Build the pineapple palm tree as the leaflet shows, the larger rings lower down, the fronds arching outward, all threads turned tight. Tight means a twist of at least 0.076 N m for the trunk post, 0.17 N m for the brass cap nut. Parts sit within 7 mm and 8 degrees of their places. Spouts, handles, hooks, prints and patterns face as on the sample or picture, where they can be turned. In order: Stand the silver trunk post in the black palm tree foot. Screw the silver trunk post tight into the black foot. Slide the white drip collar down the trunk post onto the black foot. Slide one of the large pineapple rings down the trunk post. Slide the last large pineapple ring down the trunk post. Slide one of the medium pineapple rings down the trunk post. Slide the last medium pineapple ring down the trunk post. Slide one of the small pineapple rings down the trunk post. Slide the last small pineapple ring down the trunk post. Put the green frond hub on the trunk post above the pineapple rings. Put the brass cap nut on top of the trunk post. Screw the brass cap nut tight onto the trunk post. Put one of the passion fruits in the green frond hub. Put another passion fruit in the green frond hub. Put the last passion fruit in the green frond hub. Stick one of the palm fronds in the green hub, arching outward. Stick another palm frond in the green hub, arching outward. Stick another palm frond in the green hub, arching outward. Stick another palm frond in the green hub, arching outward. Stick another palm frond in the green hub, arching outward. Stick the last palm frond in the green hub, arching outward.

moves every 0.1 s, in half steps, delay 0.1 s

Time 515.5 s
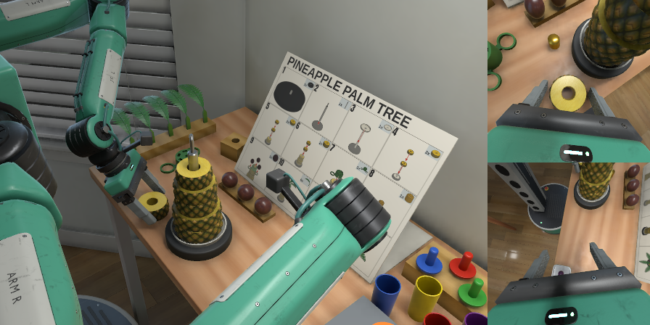C538 R509647364456585529556500583083e467607282 L454683436552585497493501400083e420596522

hold
L497498500500500500497
hold
hold
L497498500500500500497
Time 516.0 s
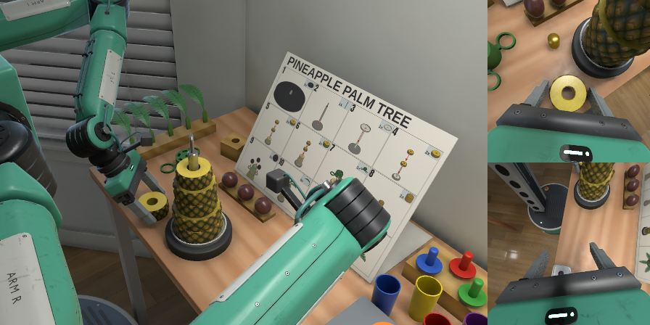C538 R509647364456585529556500583083e467607282 L454683436552585497493501400080e420596522

hold
L497498500500500500497
hold
L497498500500500500497
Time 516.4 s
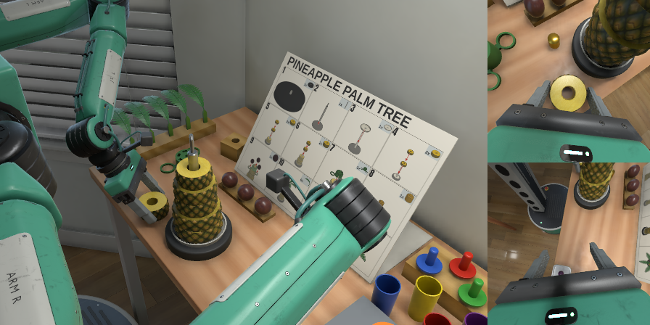C538 R509647364456585529556500583083e467607282 L454683436552585497493501400074e420596522

hold
L497500500500500500497
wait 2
L500490500
L500472500
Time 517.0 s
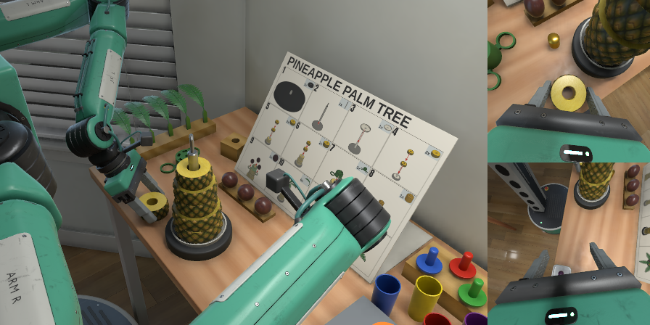C538 R509647364456585529556500583083e467607282 L454683436552585497493501400070e420596522

L503444497498500499497
L505418494
L511404491501500498500
L518398489
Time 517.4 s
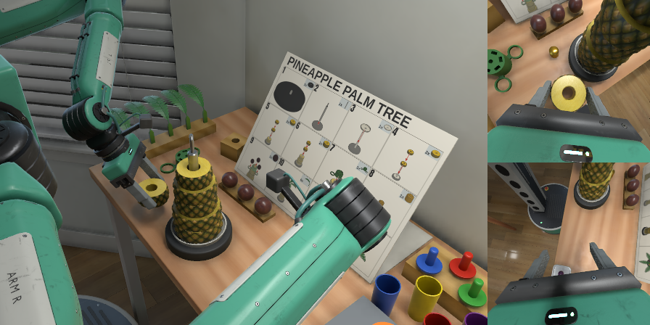C538 R509647364456585529556500583083e467607282 L455670435552585496493500400069e419588523

L520398486
L522398487
L522398487
L522398487
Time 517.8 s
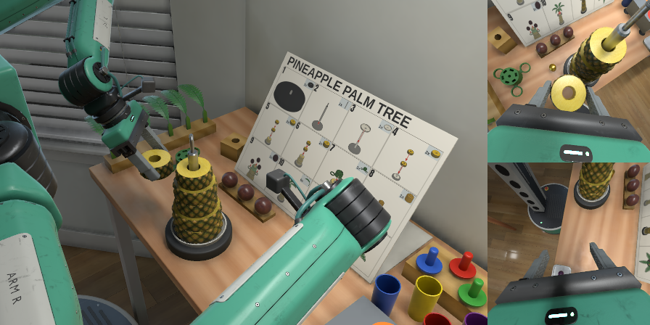C538 R509647364456585529556500583083e467607282 L460648432552585497493501400069e415572521

L524400484
L530402478
L532408475
L534418477
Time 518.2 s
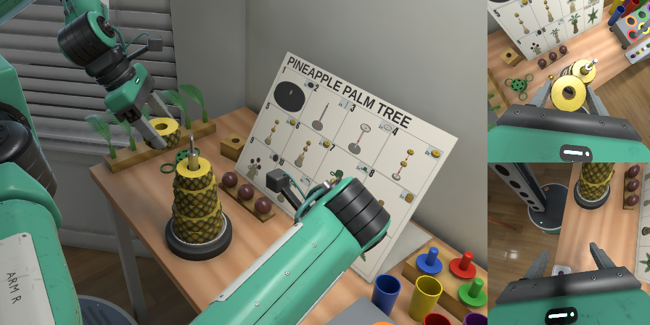C538 R509647364456585529556500583083e467607282 L467626428552585497493501400069e412561519

L538440475
L548466470
L547484467
L539492473
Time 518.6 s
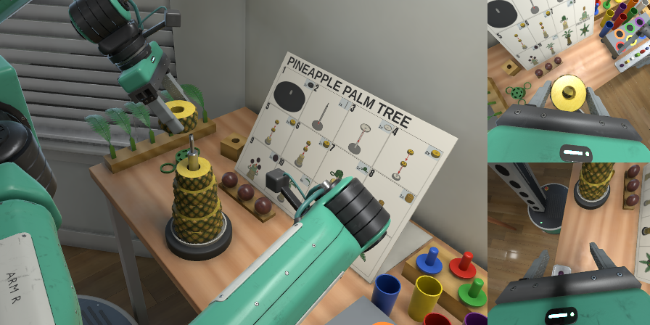C538 R509647364456585529556500583083e467607282 L476616422552585497493501400069e414557512

L523496483
L507498495
hold
hold
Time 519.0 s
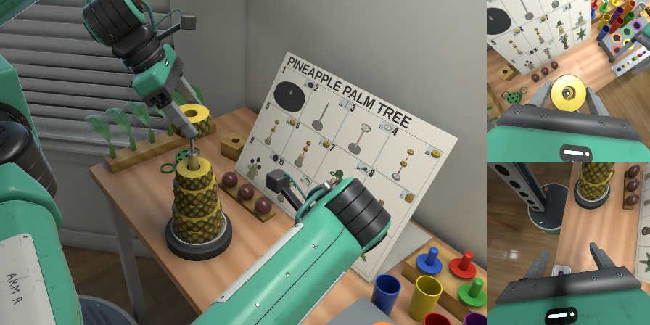C538 R509647364456585529556500583083e467607282 L481615419552585497493501400069e417558507

hold
L495512496
L494526495
L495540496
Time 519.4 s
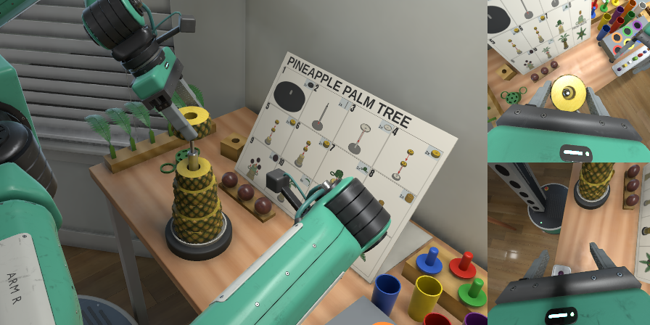C538 R509647364456585529556500583083e467607282 L481618418552585497493500400069e417559507

L496548499
L496548502
L496540502e508516497
L497538500e507514495
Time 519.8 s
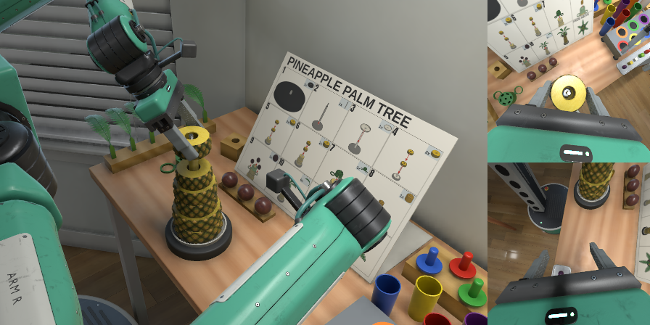C538 R509647364456585529556500583083e467607282 L481628418552585497493500400069e420563507

L496538499
L496532499
L497522500
L497510500
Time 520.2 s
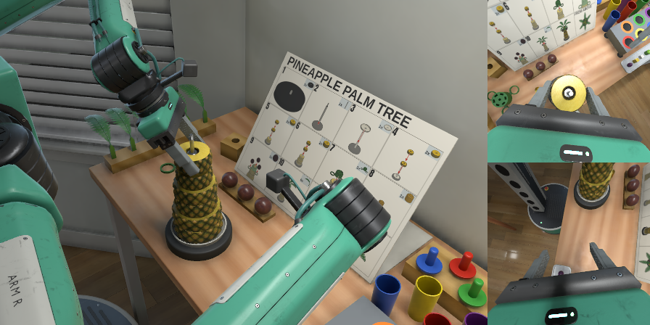C538 R509647364456585529556500583083e467607282 L481636418552585497493501400069e421566506

hold
hold
hold
L497500500500500500513
hold
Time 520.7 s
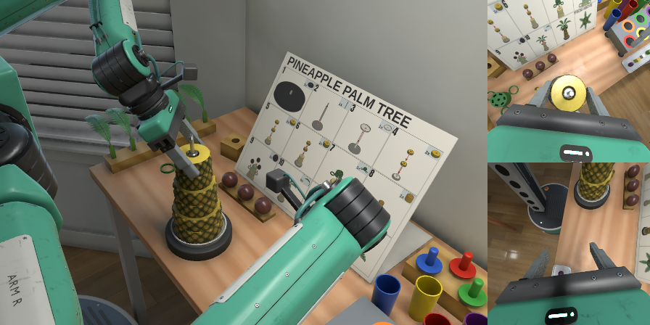C538 R509647364456585529556500583083e467607282 L481637418552585497493501400069e422567506

hold
hold
L496494502
L487482502
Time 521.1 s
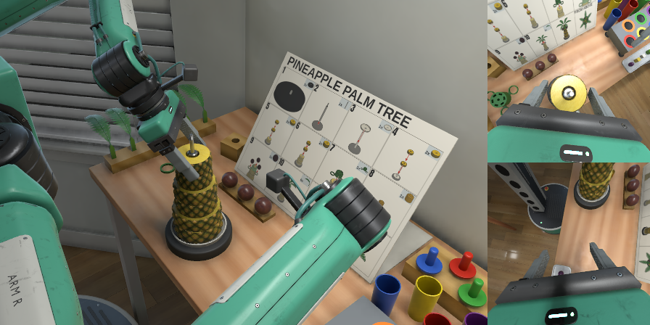C538 R509647364456585529556500583083e467607282 L481637418552585497493501400082e422567506

L479468503
L469454505
L464450508
L466464526500500503500
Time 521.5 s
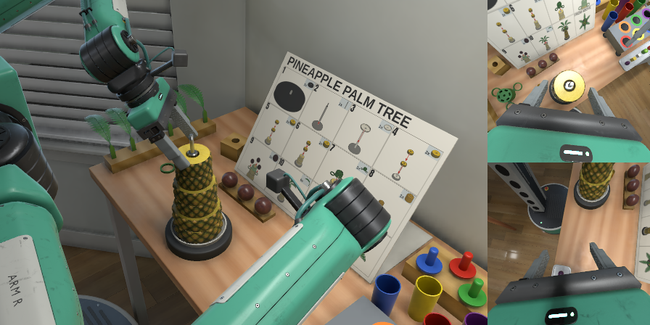C538 R509647364456585529556500583083e467607282 L476630419552585497493500400082e419564508

L468486549499500507500
L468506570499500510500
L466520582501500514497e462512565
L476538572503500518500
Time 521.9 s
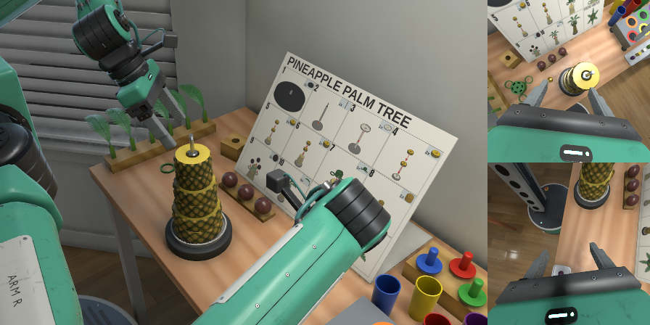C538 R509647364456585529556500583083e467607283 L469628431547588497493500400081e413563518

L490554557503500521497
L498570554503500524500
L500576561502500525497
L499576568502500525500
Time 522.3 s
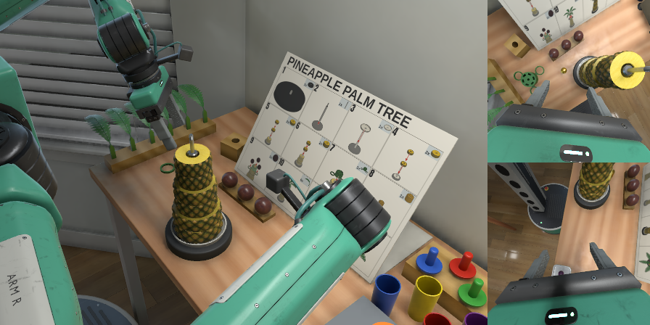C538 R509648364456585529556500583083e467607282 L468641444532595498493500400073e409570527

L493574571503500524500
L492572570501500523500e489542528
L493570568501500520500
L495568570503500518500
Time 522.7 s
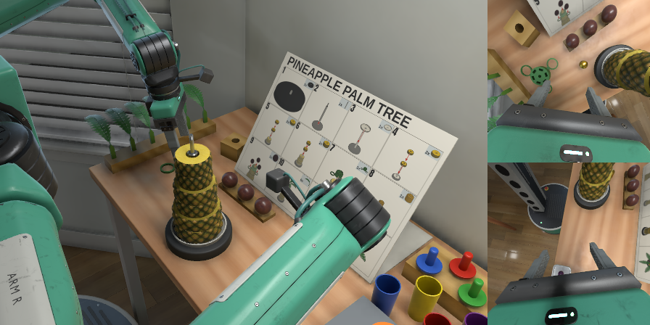C538 R509647364456585529556500583083e467607282 L467657459514599499493500400073e407581534

L493566568503500518500
L494556561501498514500
L495546554501498508500
L494534543502500507500
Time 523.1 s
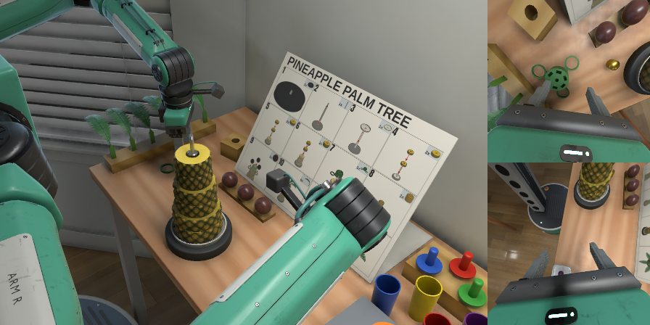C538 R509647364456585529556500583083e466607282 L466671474502600499493500400073e404590540

L496524531e496510505
L497512516500500503500
hold
hold
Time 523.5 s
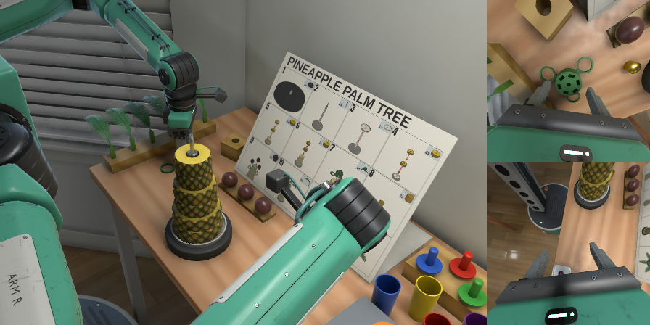C538 R509647364456585529556500583083e466607282 L466676479499600500493500400073e402593542

L497516500
L499532502
L499536502
L498530499
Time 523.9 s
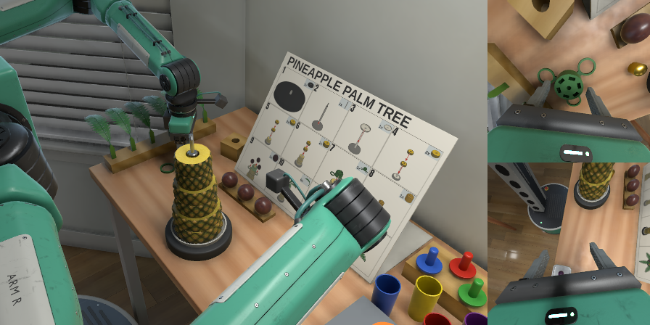C538 R509647364456585529556500583083e466607282 L466680479499600500493500400073e402595542

L497516497
L497504500
hold
L497498500501500498494
hold
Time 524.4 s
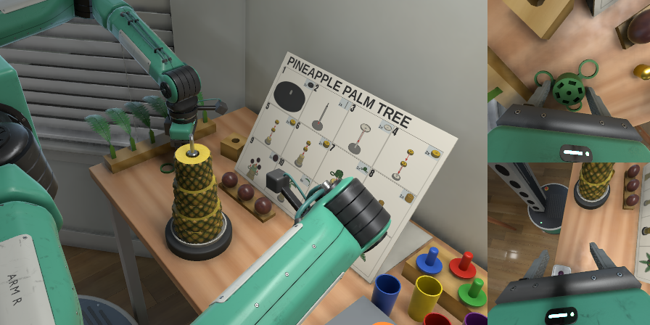C538 R509647364456585529556500583083e466607282 L466684479499600500493500400073e403598541

L497498500500500500494
L497498500
L497498500500500500494
hold
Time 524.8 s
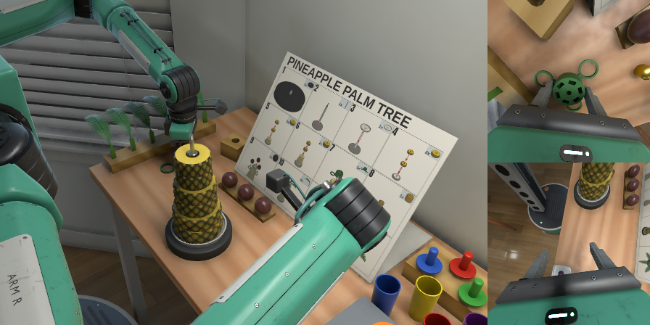C538 R509647364456585529556500583083e466607282 L466684479499600500493500400063e403598541

L497498500500500500494
hold
L498488499
L500470494
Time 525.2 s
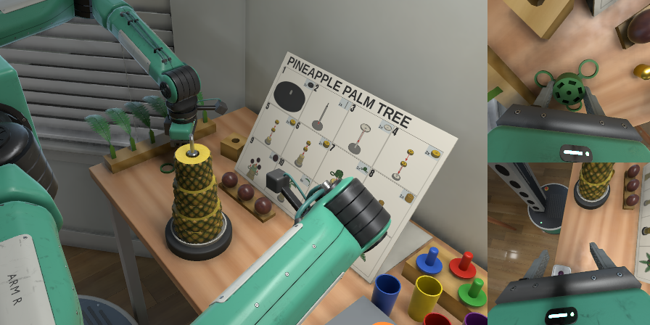C538 R509647364456585529556500583083e466607282 L466684479499600500493500400058e403598541

L502448480500502500500e511470488
L503430457500504500500e520460477
L505420443500506500500e524454470
L506412441500506500500
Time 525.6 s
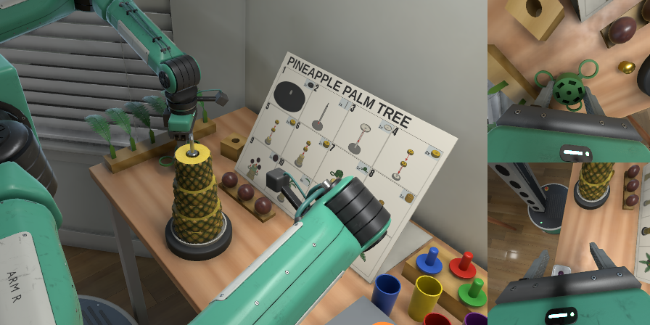C538 R509647364456585529556500583083e466607282 L467674475499600500492500400058e405592539

L508406443498506499500
L505404443498508499500
L503406445500508500500e520450462
L505404446500508500500e520450459
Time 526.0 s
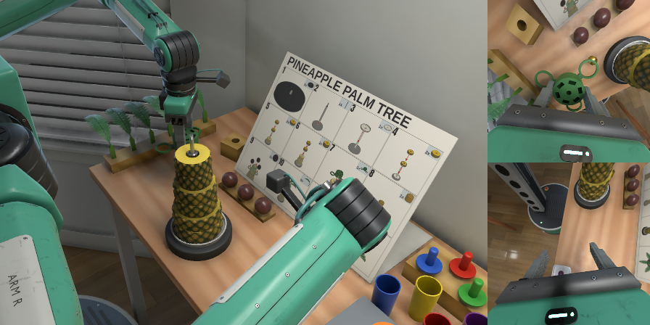C538 R509647364456585529556500583083e466607282 L469654462500600500486500401058e409582532

L508404446500510500500e518454458
L508406446500510500500e518458455
L508408443500510500500e519458451
L512410441500510500500e522460445
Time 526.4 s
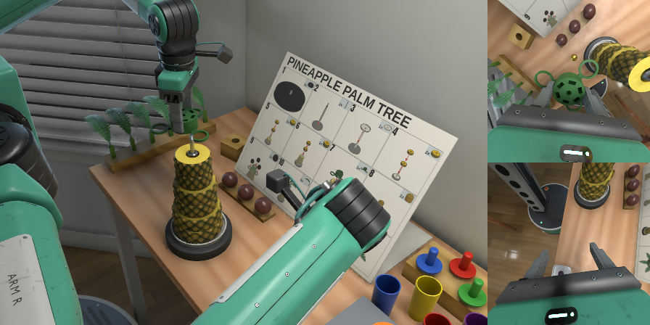C538 R509648364456585529556500583083e466607282 L471634450499600500479500402058e413571523

L514418435500510500500e526466437
L515430425500508500500e527472430
L509452423498506499500e527478430
L499478425498504499500
